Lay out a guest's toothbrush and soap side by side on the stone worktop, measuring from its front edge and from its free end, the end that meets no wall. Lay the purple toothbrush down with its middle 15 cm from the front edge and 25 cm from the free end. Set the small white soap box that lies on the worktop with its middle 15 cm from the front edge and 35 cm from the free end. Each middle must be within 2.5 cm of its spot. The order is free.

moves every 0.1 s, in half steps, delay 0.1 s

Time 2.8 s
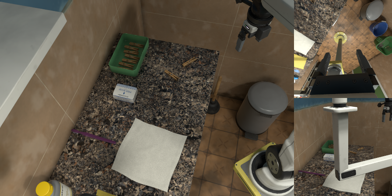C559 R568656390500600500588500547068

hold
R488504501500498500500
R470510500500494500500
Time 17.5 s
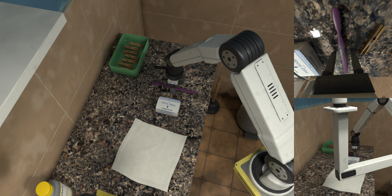C559 R511728396500600500528500596038

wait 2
R500488500
R500470500
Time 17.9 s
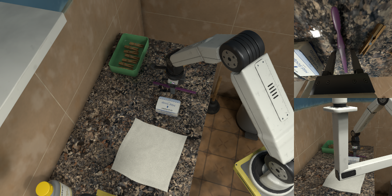C559 R512728396500600500529500596038

R500446500
R500424500
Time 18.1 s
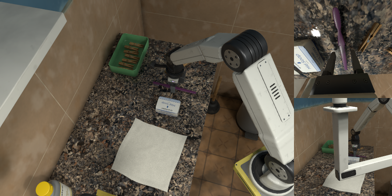C559 R512724396500600500529500596038

R500414500
R500416500
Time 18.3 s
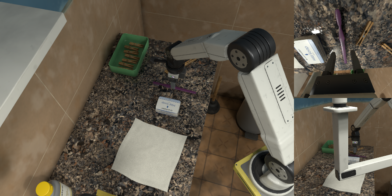C559 R512715396500600500529500596038

R500436500
R498460500
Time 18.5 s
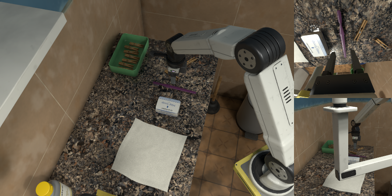C559 R512707396500600500529500596038

R498482500
R500494500
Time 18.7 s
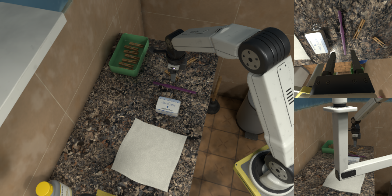C559 R511704396500600500529500596038

hold
hold
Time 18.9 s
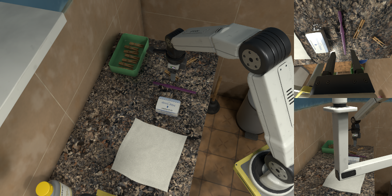C559 R511703396500600500529500596038

R500500500
hold
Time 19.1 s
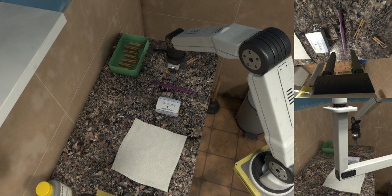C559 R512703396500600500529500596038

hold
hold
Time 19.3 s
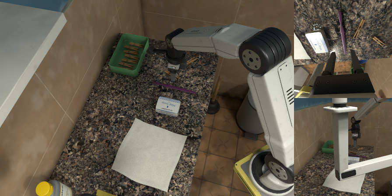C559 R512703396500600500529500596038

hold
hold
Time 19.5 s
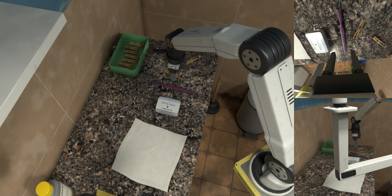C559 R511703396500600500529500596038

done
